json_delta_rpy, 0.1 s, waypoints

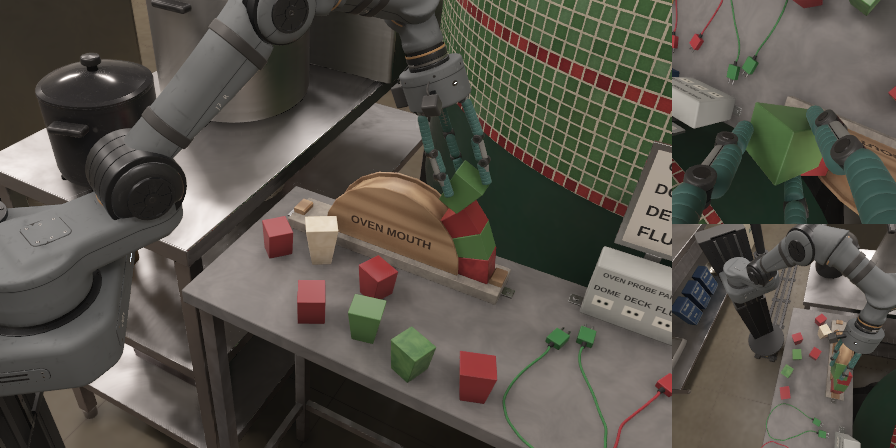R 696 178 253, 33 -30 -90, -90 -39 -20, 57. Base. Camera 319 -624 819, 16 77 -62, 98 -17 3

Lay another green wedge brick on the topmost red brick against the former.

{"arm": {"position": {"x": 5.1, "y": 53.8, "z": -27.8}, "rotation": {"roll": 2.9, "pitch": 2.6, "yaw": 0.0}, "grip": 0.36}}
